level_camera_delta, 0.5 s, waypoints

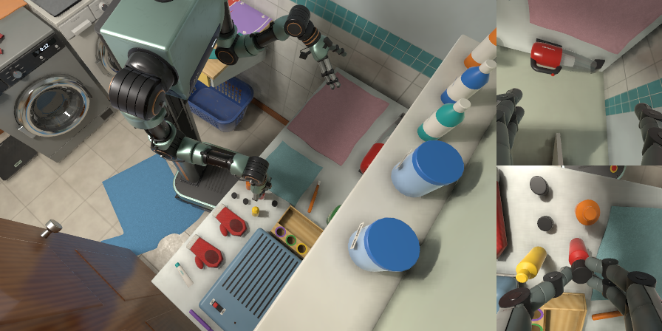R 53 1076 319, 12 99 1, 46 -6 89, 13, tips 0 -15 145, 12 15 146, -12 16 146. L 325 821 698, 72 64 -25, 33 0 95, 126, tips 0 75 145, 12 -74 147, -12 -74 147. Base. Camera 2033, 0 93 37, 100 0 0

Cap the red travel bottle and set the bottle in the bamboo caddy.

R498500501500500500487t500518492i500486494m500484494 L500500500500500500500 B500500500
